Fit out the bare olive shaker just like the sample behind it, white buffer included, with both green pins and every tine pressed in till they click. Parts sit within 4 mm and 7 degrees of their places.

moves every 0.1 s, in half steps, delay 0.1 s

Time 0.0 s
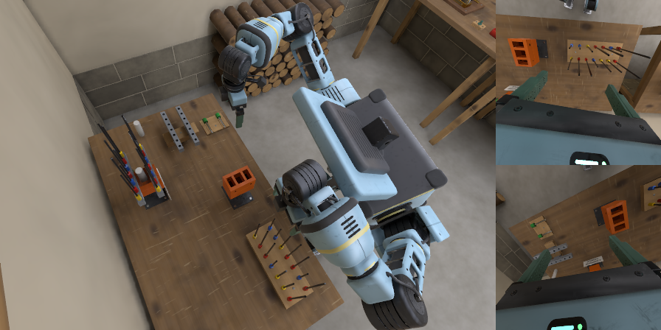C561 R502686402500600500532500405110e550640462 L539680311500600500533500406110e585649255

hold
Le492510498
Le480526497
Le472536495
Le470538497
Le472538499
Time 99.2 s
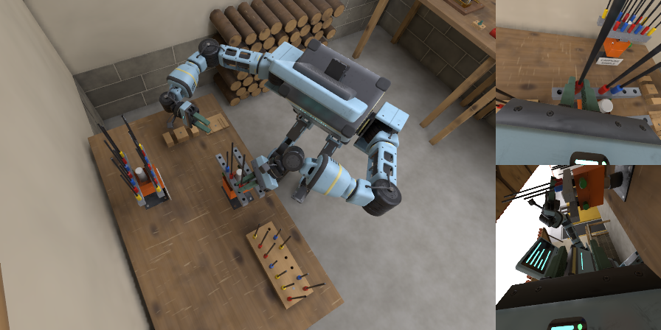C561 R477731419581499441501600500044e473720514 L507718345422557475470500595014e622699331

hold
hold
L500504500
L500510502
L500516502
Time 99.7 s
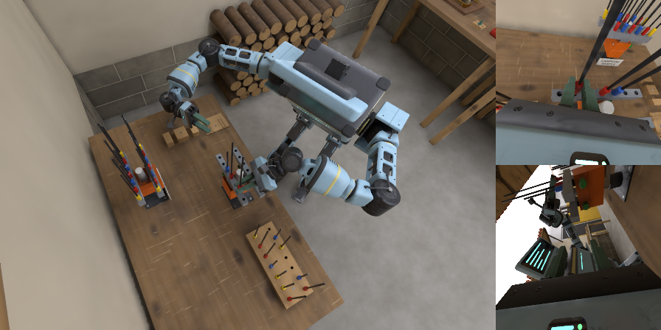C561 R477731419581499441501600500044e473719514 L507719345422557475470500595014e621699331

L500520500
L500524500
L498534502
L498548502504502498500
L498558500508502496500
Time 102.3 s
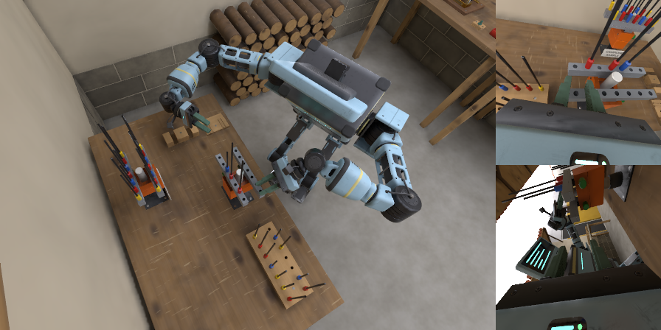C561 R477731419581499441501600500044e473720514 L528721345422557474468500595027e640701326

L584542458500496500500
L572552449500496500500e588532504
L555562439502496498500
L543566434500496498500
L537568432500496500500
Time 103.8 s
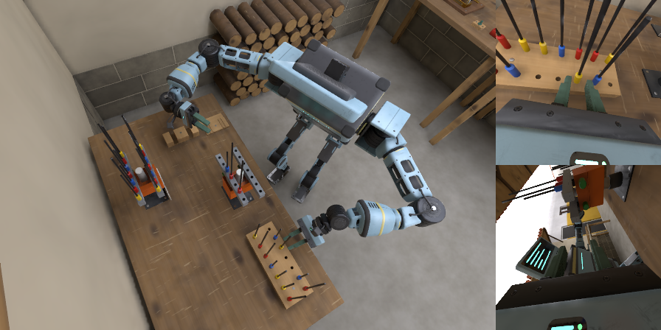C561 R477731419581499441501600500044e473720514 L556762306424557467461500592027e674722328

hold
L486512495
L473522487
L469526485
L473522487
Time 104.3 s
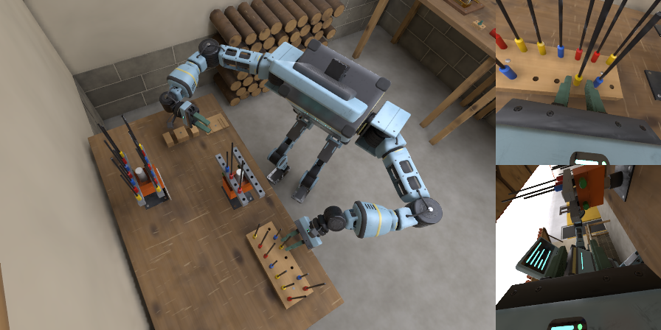C561 R477731419581499441501600500044e473720514 L553764305424557467461500592027e671723327

L484514493
hold
hold
L500498500500500500473
L500500500
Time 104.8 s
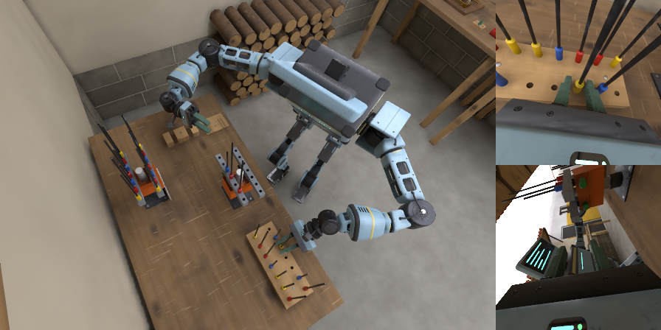C561 R477731419581499441501600500044e473720514 L549767303424557467461500592027e667725326

hold
hold
L500496500
L500478500
L504458502
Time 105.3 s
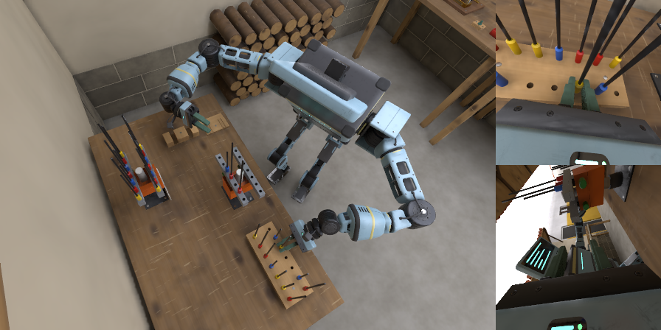C561 R477731419581499441501600500044e473720514 L549766303424557467461500592014e667725326

L523448511e528474505
L539446520e544472510
L532438535e536470508
L510428546e516468503
L482424555500502500500e482470495
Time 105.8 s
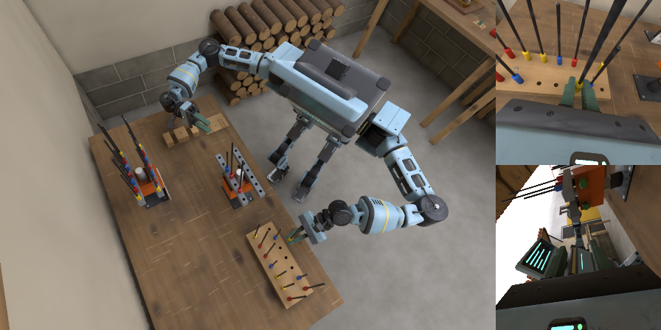C561 R477731419581499441501600500044e473720514 L555749310424557467460500592014e674717328

L461418560500504500500e461466490
L453420562502506498500e447464488
L453416560e442454493
L455424560500504500500e440458495
L451420562e438452499
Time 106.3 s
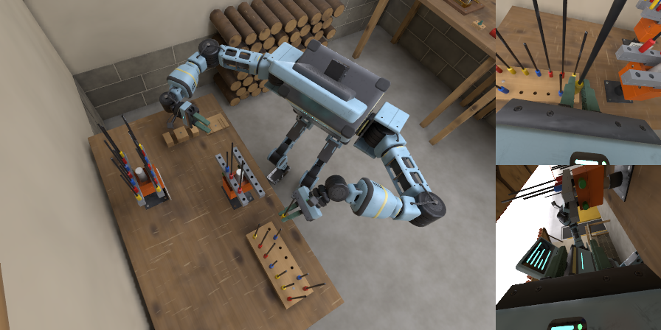C561 R477731419581499441501600499044e473720514 L545729325423557470464500593014e664709326

L449438568500504500500e432458501
L443446577500504500500e424458505
L442466585500504500500e414466510
L440482589500504500500e411472514
L438492591e407474520
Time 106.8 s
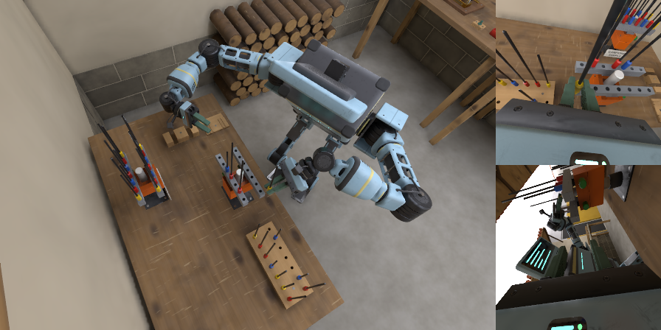C561 R477731419581499441501600499044e473720514 L529716348422557473467500594014e639696328

L438498593500502500500e405482524
L438502591500502500500e403484532
L438500591500504500500e410480538
L438500591e410484544
L438500589e412486550
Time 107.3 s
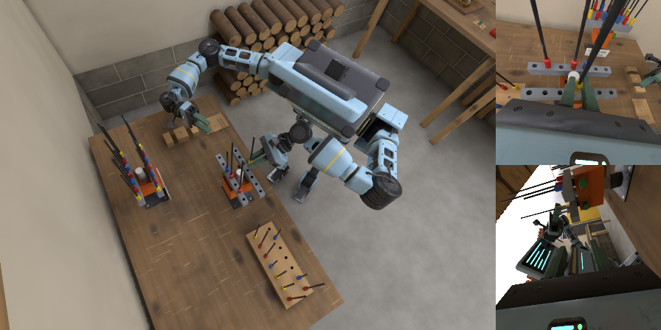C561 R477731419581499441501600500044e473720514 L514715370422557475469500595014e619691335

L435504569500502500500e420496550
L430504543e436502543
L431508513e451506534
L432508493
L439508483
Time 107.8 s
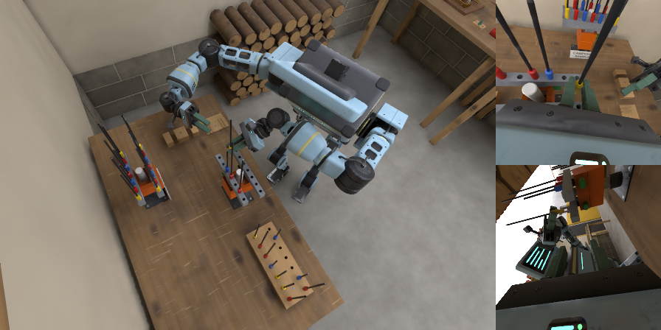C561 R477731419581499441501600500044e473720514 L496717382422558475470500595014e599690347

L453508484
L473506489
hold
hold
hold
L500504498
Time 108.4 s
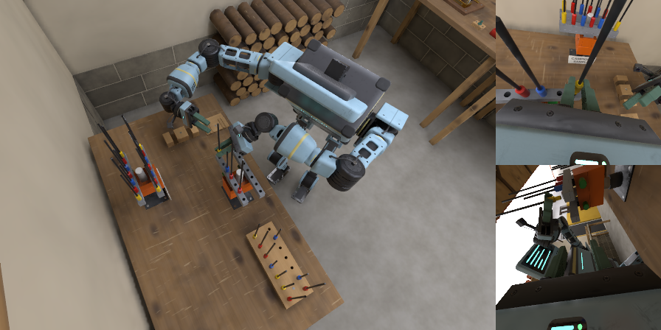C561 R477731419581499441501600500044e473720514 L487718380422557475470500595014e594693351

L498508498500500502500
L498514498
L500520500
L500526500
L500530500
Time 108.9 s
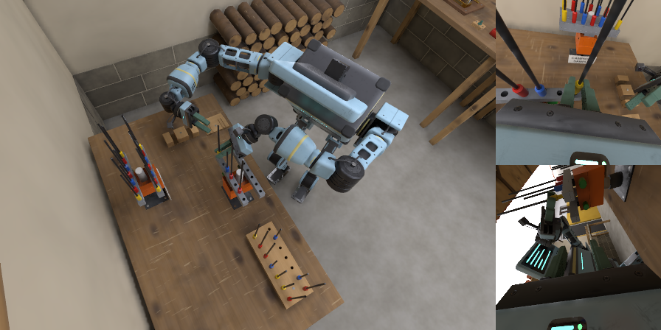C561 R477731419581499441501600500044e473720514 L487721379421557475470500595014e594695350

L498532502498500498500
L498532504496500496500
L500528502
L498524500
L500510498504500496500
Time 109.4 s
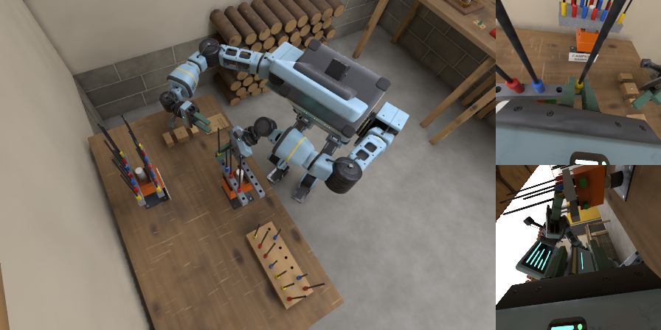C561 R477731419581499441501600499044e473720514 L487725380421556474470502595014e593697350

L500496496506500498500
L500494496
hold
hold
L500498502
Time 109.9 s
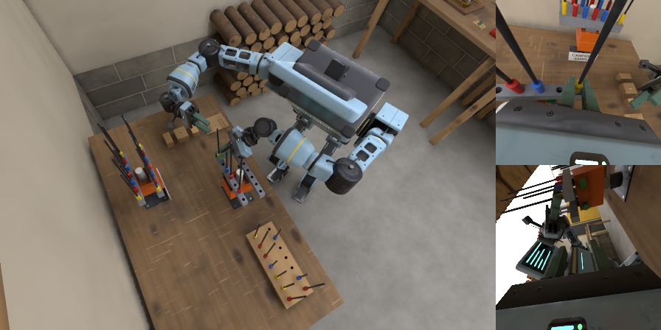C561 R477731419581499441501600500044e473720514 L487725379422557476470500595014e594697349

hold
hold
L500498500500500500510
Le504492500
hold
hold
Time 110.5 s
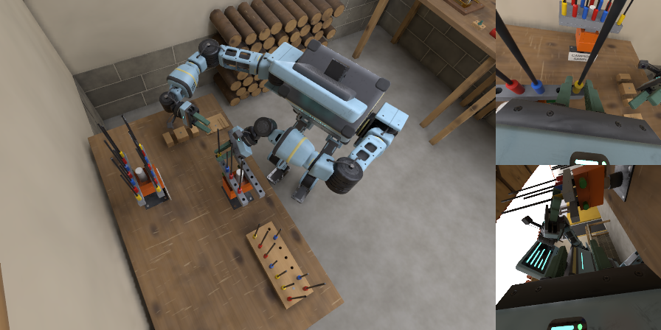C561 R477731419581499441501600500044e473720514 L487724380422557476470500595024e594696350

L502498502
L518488505
L537476510
L561472515
L579478518500498500503
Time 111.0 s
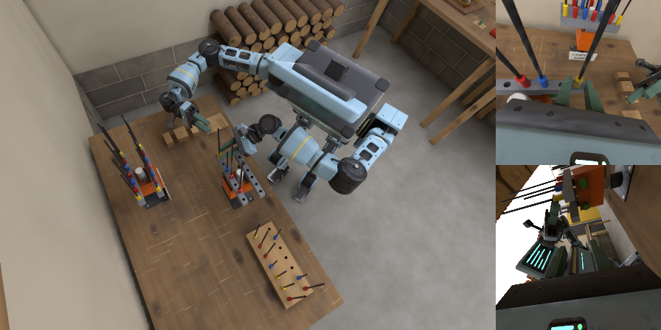C561 R477731419581499441501600499044e473720514 L492721381421557476470500595024e596695348

L593488518500496500500
L603500513500494500504e549482472
L602512493500494500500e558490465
L595524470500494500500e572504455
L577540442e580524450
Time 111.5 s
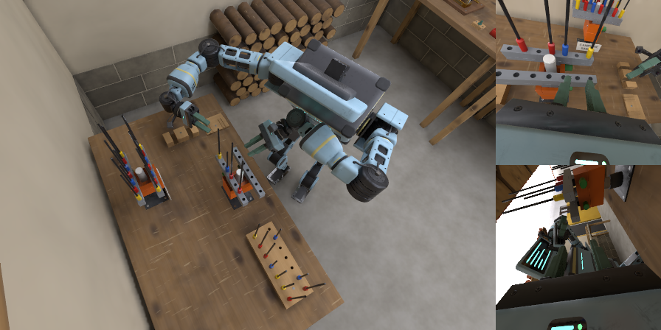C561 R477731419581499441501600499044e473720514 L520721382422556472466500594028e613691338

L561548423500496498500e584538450
L550550414e586544456
L548550414e590542464
L548550414500498498500e593542470
L546550414500496500500e593540478
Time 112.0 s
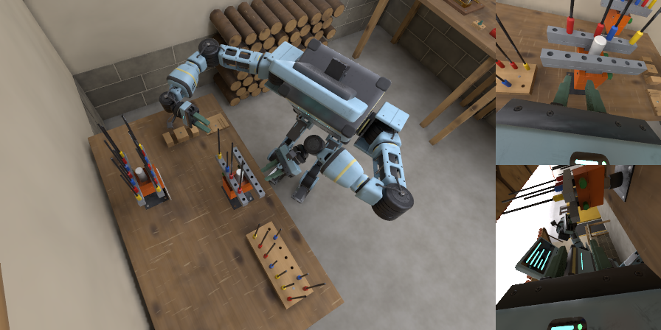C561 R477731419581499441501600499044e473720514 L533732362423556471464500593028e631699328

L546550412
L546548412500498500500
L546548412e588532500
L546550414500498500500
L546548414500496500500
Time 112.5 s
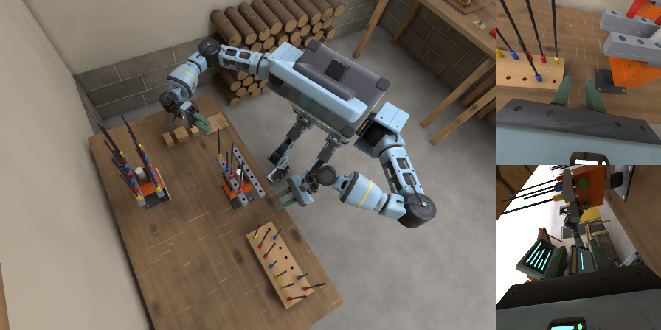C561 R477731419581499441501600499044e473720514 L546746338423556469462500593028e656710325

L544548414
L532548420500498500500e548516510
L519548431500498500500
L496542452
L477534473
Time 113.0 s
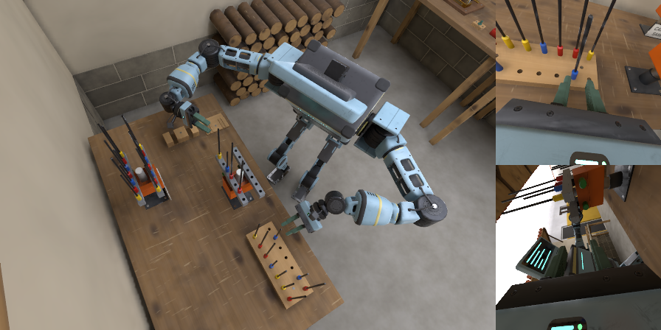C561 R477731419581499441501600500044e473720514 L554760317424556467460500592028e671717327

L478520491
L492506498
hold
hold
L486510493
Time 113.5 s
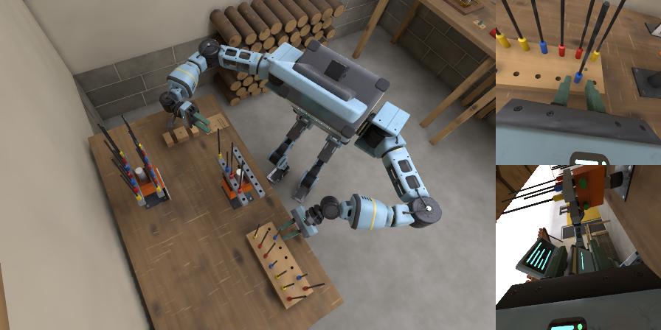C561 R477731419581499441501600500044e473720514 L551762316424557467460500592028e668719326

L471520487500500500497
L467524487
L471520489
L484512493
hold
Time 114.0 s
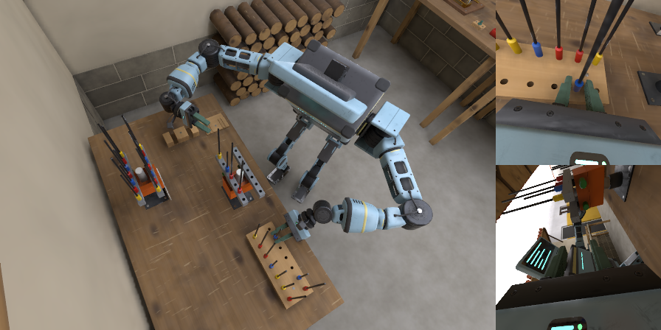C561 R477731419581499441501600500044e473720514 L544767313424557467460500592025e662721325

hold
L500500502500500500475
hold
hold
hold
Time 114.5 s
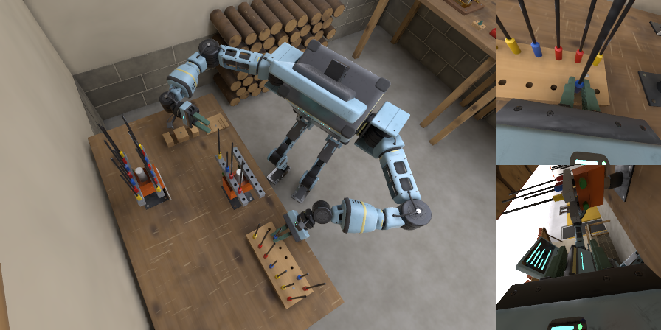C561 R477731419581499441501600500044e473720514 L544767313424557467460500592014e661722325

L500496500
L500478500e500482500
L500456500e502470500
L498440502e502464500
L494434506e498462500
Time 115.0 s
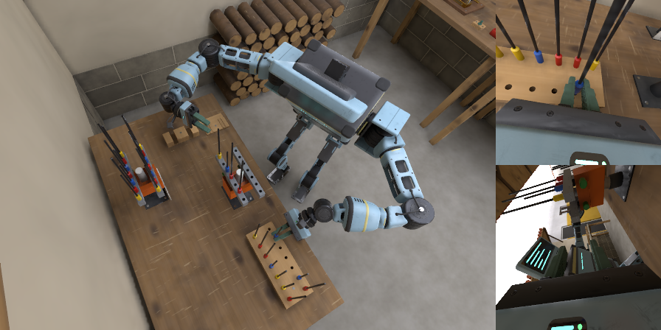C561 R477731419581499441501600500044e473720514 L544759313424556467460500592014e661717325

L483422521500502500500e486456501
L472414535500504500500
L468412541500504500500
L468416543500504498500
L466412544500504500500e464448506
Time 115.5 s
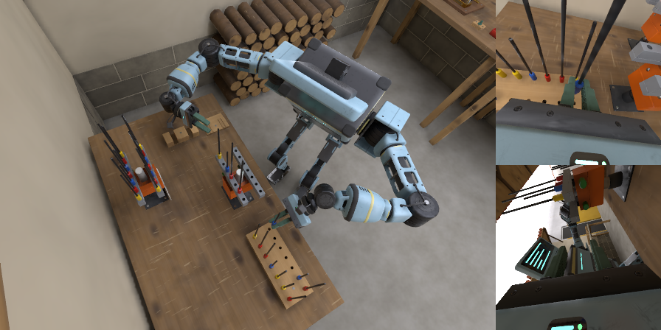C561 R477731419581499441501600500044e473719514 L537737322424557469463500593014e655705325

L464412544500504500500e462446508
L460420550500504500500e454452510
L455430560500506500500e447456512
L447454570e435462515
L441474577500504500500e427470517
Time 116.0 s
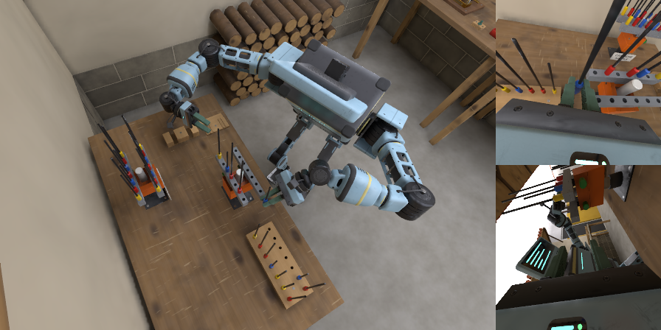C561 R477731419581499441501600500044e473720514 L527718335422557473467500594014e645695327

L440488581500506500500e423480520
L439498577500506500500e425486521
L436504553
L435508527500502500500
L444508503
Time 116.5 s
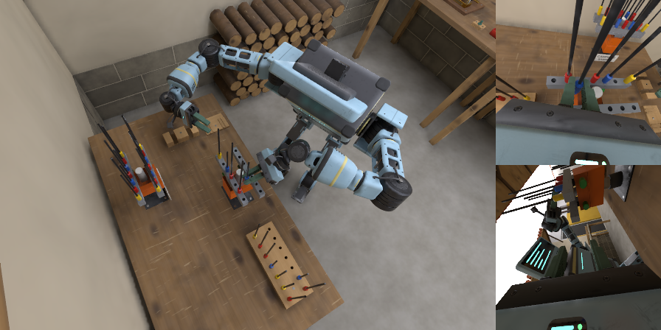C561 R477731419581499441501600500044e473720514 L511717353422557475470500595014e625689333

L458508492
L478504493
hold
L500500498
hold
hold
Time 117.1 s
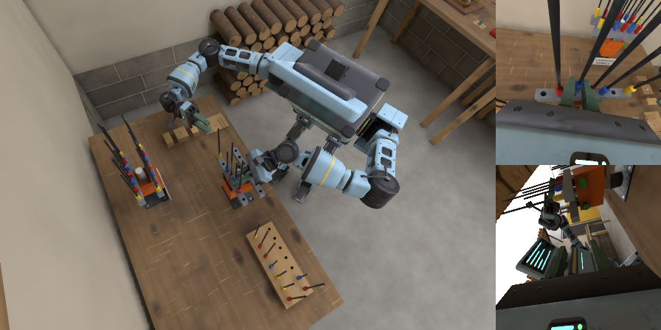C561 R477731419581499441501600500044e473720514 L503718352422557476471500596014e617691336

L500504500
L498508500
L498514500502500502500
L500518500
L500524500
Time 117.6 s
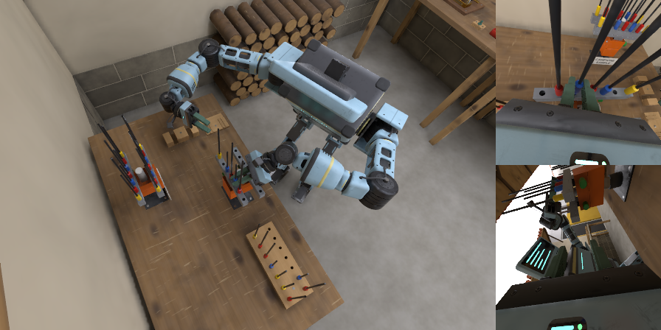C561 R477731419581499441501600500044e473720514 L503721352421557476470499596014e617693335

L500528500e500506498
L500530500
L502528498502500502500
L502528500
L498524502
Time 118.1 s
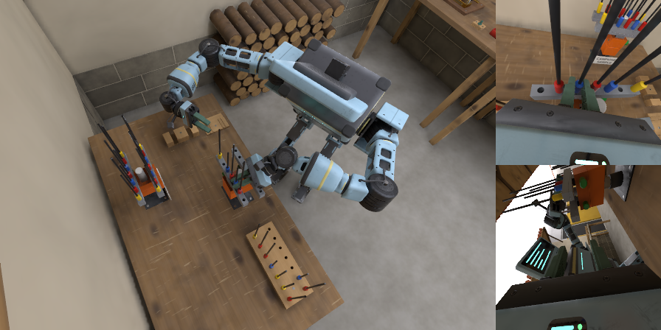C561 R477731419581499441501600499044e473720514 L503725351420554476470498595014e618695334

L496512502502500492500
L496500504500500492500
L498498504
hold
L500498502
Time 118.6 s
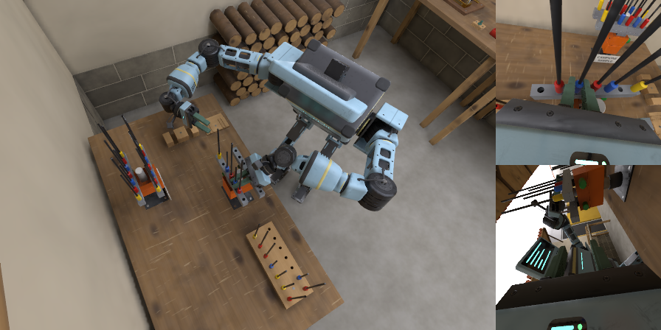C561 R477731419581499441501600500044e473720514 L503725352422557476470500595014e617694335

L500498502500502500500
hold
hold
L500498500502500500510
hold
hold
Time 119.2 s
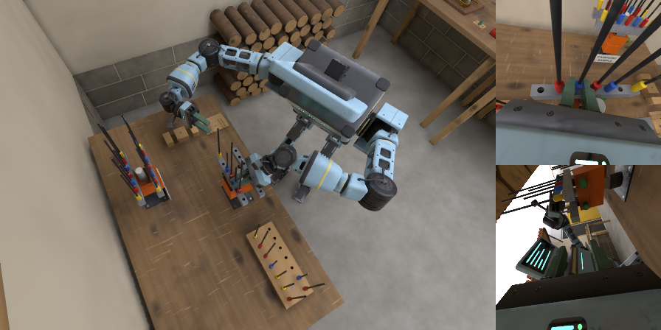C561 R477731419581499441501600500044e473720514 L503724352421557476471500596016e617694335

hold
L504500500
L518490505
L534476506
L550472494
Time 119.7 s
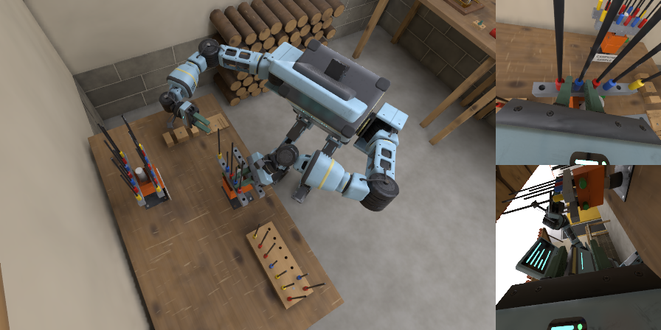C561 R477731419581499441501600500044e473720514 L505723352421557476471499596024e618694334

L561476473498498500503e561486483
L566488449500496500500e573494481
L565500431500494500500e579508478
L563516423500494500500e577524478
L557532427500496500500e569528483
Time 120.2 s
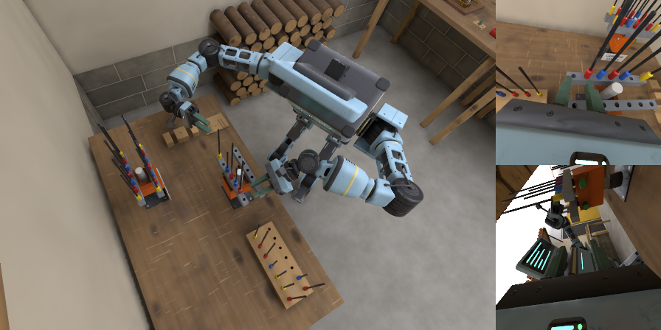C561 R477731419581499441501600500044e473720514 L522719341422557473468500595027e635692330

L547558436500496500500e559536485
L536576446500494500500
L526588459500494500500
L520590465500494500500
L518594465e520550493
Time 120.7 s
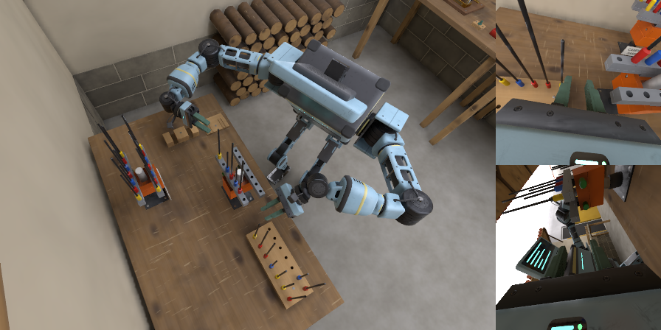C561 R477731419581499441501600500044e473720514 L533740325423557470463499593027e650706325

L517592467498496500500e516548495
L507582470e502542498
L493570472500496500500e490536498
L479552479
L473536485
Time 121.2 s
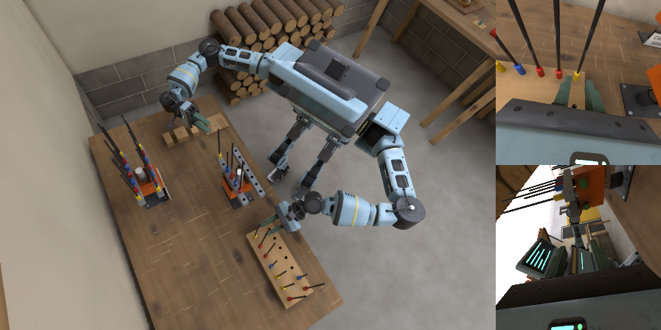C561 R477731419581499441501600500044e473720514 L533760317424557467460500592027e649717324

L482514491
hold
hold
L488510495
L473520489
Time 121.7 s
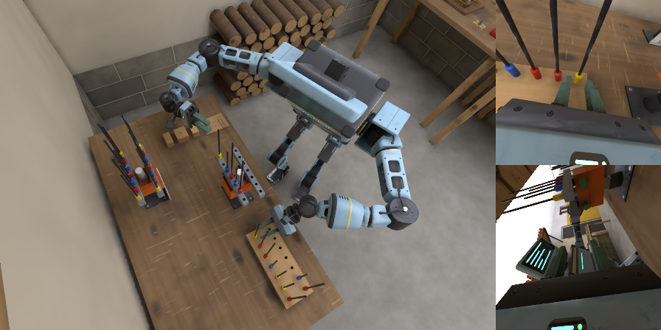C561 R477731419581499441501600500044e473720514 L530762316424556467460500592027e647718324

L467524487
L471520489
L484512495
L496504496
hold
